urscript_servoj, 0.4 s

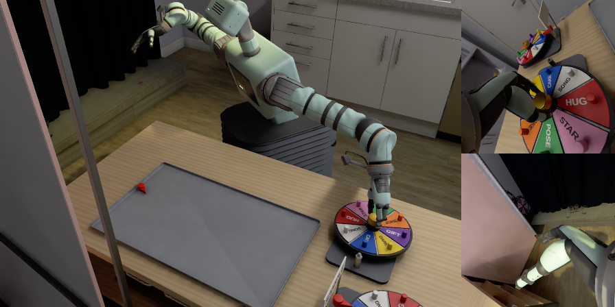R joints 3 91 57 140 -127 89 -66, 470 -287 211, 61 68 -42, 58 -74 -34, 81, tips 13 -10 103, 18 89 104, 3 90 105. L joints -37 57 87 89 93 -104 55, 160 777 75, 0 -1 -100, -34 -94 1, 24, tips 13 -14 104, 13 -65 105, 5 -37 61. Torso joints 90. Base. Camera 824 1358 881, -33 -74 -59, -91 42 -2
servoj([0.0528, 1.5905, 0.9937, 2.4437, -2.2144, 1.5525, -1.1564]) # right
rq_move(0) # right
set_thumb([0.013, -0.010, 0.103]) # right
set_index([0.018, 0.089, 0.104]) # right
set_middle([0.003, 0.090, 0.105]) # right
servoj([-0.6379, 1.0010, 1.5229, 1.5496, 1.6146, -1.8186, 0.9651]) # left
rq_move(178) # left
set_thumb([0.013, -0.014, 0.104]) # left
set_index([0.013, -0.065, 0.105]) # left
set_middle([0.005, -0.037, 0.061]) # left
set_torso([0.090])
set_base([0.000, 0.000, 0.0000])

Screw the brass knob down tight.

servoj([0.0585, 1.5918, 1.0103, 2.4416, -2.2071, 1.5658, -1.1644]) # right
servoj([-0.8629, 1.1890, 1.3967, 1.5284, 1.6633, -2.1352, 2.0854]) # left
rq_move(203) # left
set_thumb([0.013, -0.019, 0.104]) # left
set_index([0.013, -0.060, 0.105]) # left
set_middle([0.005, -0.037, 0.062]) # left
set_torso([0.088])
set_base([0.000, 0.000, 0.0004])
